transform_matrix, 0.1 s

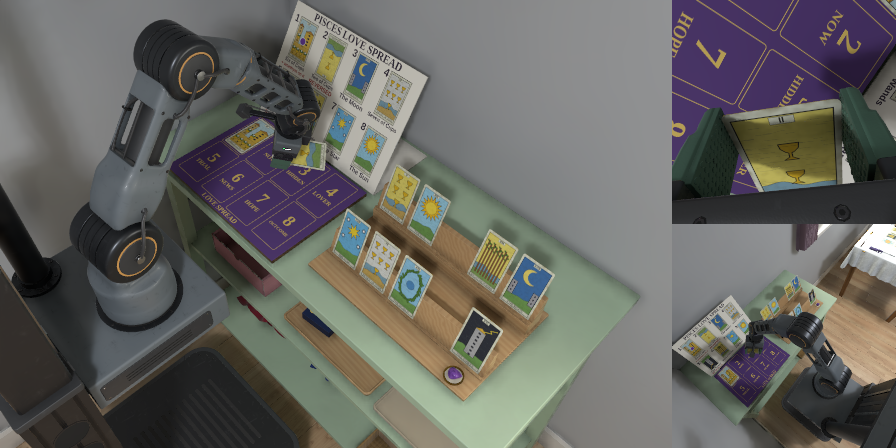R 497 107 137, 2 40 -92, 70 65 30, 70. Base. Camera -141 -736 1121, 45 47 -76, 72 -69 0
matrix: -0.714 0.699 0.021 0.497 0.648 0.650 0.398 0.107 0.265 0.298 -0.917 0.137; gripper: 0.070
base: 0.000 0.000 0.000

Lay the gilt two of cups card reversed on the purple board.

matrix: -0.805 0.592 -0.026 0.500 0.551 0.764 0.334 0.130 0.218 0.255 -0.942 0.118; gripper: 0.069
base: 0.000 0.000 0.001
